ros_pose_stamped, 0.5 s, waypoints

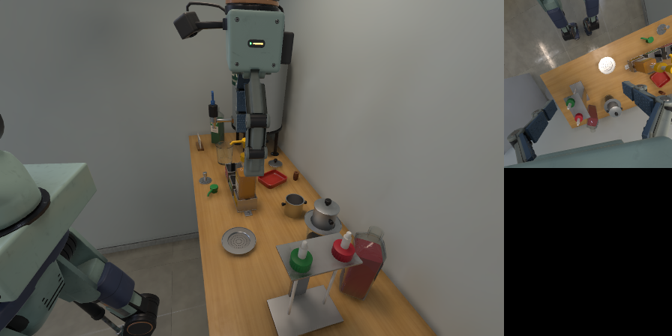R 442 -2 345, 0 0 -100, 0 100 0, 138. Base. Camera 401 -329 510, 13 85 -52, 99 -13 4
pose: {position: {x: 0.4423, y: -0.0017, z: 0.3450}, orientation: {x: 0.000, y: 1.000, z: 0.000, w: 0.000}}
gripper: {position: 0.1380}
base: {forward: 0.0000, left: 0.0000, turn_left: 0.000}

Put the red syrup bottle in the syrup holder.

pose: {position: {x: 0.4425, y: -0.0019, z: 0.3448}, orientation: {x: 0.000, y: 1.000, z: 0.000, w: 0.000}}
base: {forward: 0.0103, left: 0.0767, turn_left: 0.000}
